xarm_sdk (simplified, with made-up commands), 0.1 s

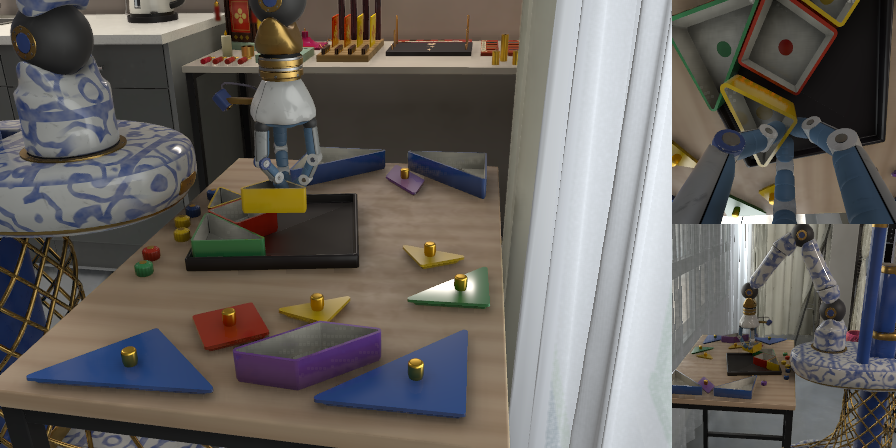R 418 -45 90, -1 -1 -100, 57 82 -2, 5, tips 0 -6 146, 11 7 148, -11 7 147. Base. Camera 679 -902 409, -20 90 -40, 98 20 -3
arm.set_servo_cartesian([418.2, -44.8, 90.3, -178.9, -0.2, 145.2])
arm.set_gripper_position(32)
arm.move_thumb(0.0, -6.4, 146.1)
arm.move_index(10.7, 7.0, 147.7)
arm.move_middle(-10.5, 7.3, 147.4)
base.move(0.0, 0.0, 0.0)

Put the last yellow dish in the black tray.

arm.set_servo_cartesian([419.1, -44.6, 71.3, -180.5, -0.4, 144.8])
arm.set_gripper_position(0)
arm.move_thumb(0.0, 8.8, 137.0)
arm.move_index(3.0, -5.7, 141.6)
arm.move_middle(-2.9, -4.7, 141.6)
base.move(-0.1, -0.1, 0.0)
